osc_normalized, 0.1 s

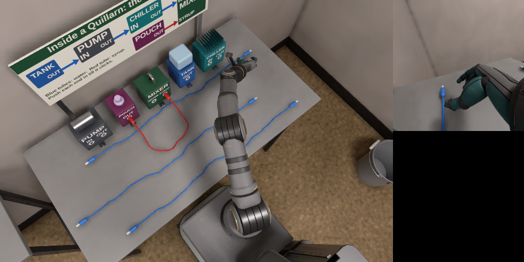R 554 -460 66, 67 -45 -59, -56 -83 0, 31, tips 13 9 105, 13 69 105, 5 36 62. Base. Camera 114 184 1139, 27 -23 -94, -62 -79 2

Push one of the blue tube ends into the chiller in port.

[0.000, 0.000, 0.000, 0.000, 0.000, 0.000, 0.23, 0.000, 0.000, 0.000, 0.000, 0.000, 0.000, 0.000, 0.000, 0.000, 0.010, -0.058, 0.002]
